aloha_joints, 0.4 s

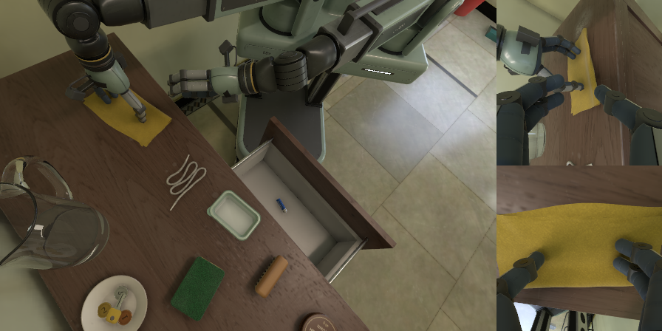R joints 47 98 101 -1 -98 72, 404 -548 241, 0 -1 -100, -49 -87 1, 80, tips 0 -49 145, 12 48 147, -12 47 146. L joints -47 91 73 54 -50 -40, 385 -409 308, -1 -90 -44, -41 41 -82, 34, tips 0 26 146, 12 -25 147, -12 -25 146. Torso joints 477. Camera 726 -295 759, -37 10 -92, -7 99 14
[-0.817, 1.581, 0.073, 0.946, -0.871, -0.704, 0.27, 0.000, 0.026, 0.146, 0.012, -0.025, 0.147, -0.012, -0.025, 0.146, 0.812, 1.714, 0.101, -0.010, -1.706, 1.265, 0.63, 0.000, -0.049, 0.145, 0.012, 0.048, 0.147, -0.012, 0.047, 0.146, 0.477]

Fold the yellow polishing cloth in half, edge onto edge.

[-0.817, 1.581, 0.073, 0.945, -0.871, -0.703, 0.27, 0.000, 0.026, 0.146, 0.012, -0.025, 0.147, -0.012, -0.025, 0.146, 0.829, 1.713, 0.092, -0.006, -1.703, 0.943, 0.64, 0.000, -0.050, 0.145, 0.012, 0.049, 0.147, -0.012, 0.048, 0.147, 0.477]
